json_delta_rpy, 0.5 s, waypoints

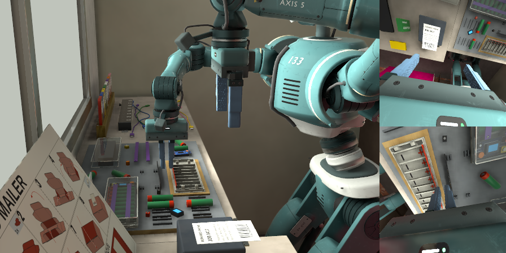R 455 27 56, 0 0 -100, 100 0 0, 11. L 360 381 285, 0 0 -100, 0 -100 0, 110. Base. Camera 517 1170 485, -10 -96 -27, -99 11 0

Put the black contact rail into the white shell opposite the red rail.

{"right": {"position": {"x": 21.8, "y": -13.6, "z": -5.6}, "rotation": {"roll": 0.0, "pitch": 0.0, "yaw": 0.7}}, "left": {"position": {"x": 0.1, "y": -0.1, "z": 0.0}}}
